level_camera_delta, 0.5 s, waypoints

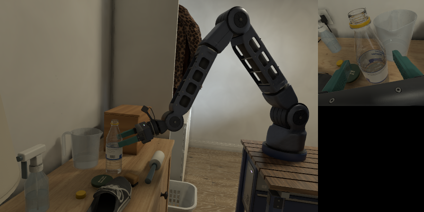R -137 275 804, -91 34 -24, -25 0 97, 84. Camera 406, 1 16 99, 100 -6 0

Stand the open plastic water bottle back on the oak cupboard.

R581441521500500500526
